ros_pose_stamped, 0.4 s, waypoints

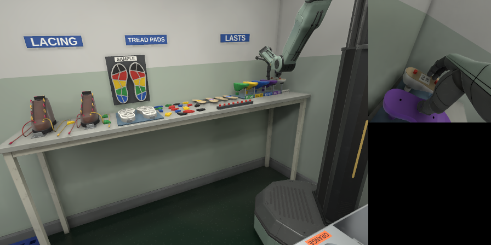R 209 -698 955, -2 -23 -97, -72 -67 17, 75, tips 20 10 149, 30 104 150, 8 104 150, -13 48 79. Base. Camera 292 1084 1111, 38 -87 -31, -92 -38 -7
pose: {position: {x: 0.2091, y: -0.6975, z: 0.9553}, orientation: {x: 0.913, y: -0.391, z: 0.038, w: 0.109}}
gripper: {position: 0.0750}
thumb: {thumb_x: 0.0205, thumb_y: 0.0100, thumb_z: 0.1489}
index: {index_x: 0.0303, index_y: 0.1040, index_z: 0.1497}
middle: {middle_x: 0.0084, middle_y: 0.1041, middle_z: 0.1500}
ring: {ring_x: -0.0134, ring_y: 0.0483, ring_z: 0.0793}
base: {forward: 0.0000, left: 0.0000, turn_left: 0.000}

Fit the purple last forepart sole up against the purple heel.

pose: {position: {x: 0.2208, y: -0.6814, z: 0.9756}, orientation: {x: 0.912, y: -0.390, z: 0.026, w: 0.122}}
gripper: {position: 0.0694}
thumb: {thumb_x: 0.0190, thumb_y: 0.0126, thumb_z: 0.1484}
index: {index_x: 0.0303, index_y: 0.0980, index_z: 0.1497}
middle: {middle_x: 0.0084, middle_y: 0.0981, middle_z: 0.1500}
ring: {ring_x: -0.0135, ring_y: 0.0485, ring_z: 0.0786}
